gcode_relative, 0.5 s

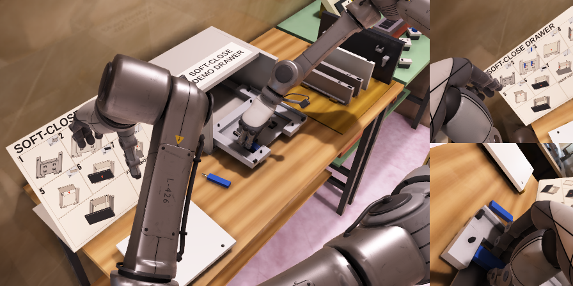R 605 -82 54, 23 0 -97, 0 100 0, 13, tips 16 35 134, 25 64 135, 7 63 136, -11 47 60. L 544 398 427, 0 0 -100, -100 0 0, 104, tips 9 10 133, 25 -112 135, 7 -113 135, -11 -113 131. Base. Camera 66 667 976, 47 -52 -71, -74 -67 0

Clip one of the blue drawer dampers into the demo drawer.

T1 G91 G1 X-57.5 Y1.3 Z0.2 A0.0 B0.0 C0.0 S0.2
